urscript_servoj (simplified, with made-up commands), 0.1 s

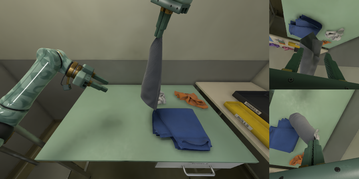R joints 139 16 -99 59 159 -117 136, 543 -89 1348, 26 16 -95, 73 61 30, 2. L joints 65 43 -35 102 130 -100 0, 506 143 1135, 13 -75 -65, 99 17 0, 51. Torso joints 339. Base. Head 0 38. Camera 152 0 1388, 79 0 -62, 0 -100 0
right: servoj([2.4205, 0.2707, -1.7288, 1.0303, 2.7780, -2.0474, 2.3705])
right: rq_move(251)
left: servoj([1.1423, 0.7448, -0.6063, 1.7780, 2.2697, -1.7415, -0.0039])
left: rq_move(137)
set_torso([0.339])
set_base([0.000, 0.000, 0.0000])
set_head([0.0005, 0.6627])

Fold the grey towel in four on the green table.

right: servoj([2.4208, 0.2703, -1.7289, 1.0301, 2.7782, -2.0476, 2.3717])
right: rq_move(248)
set_base([0.000, 0.000, 0.0003])
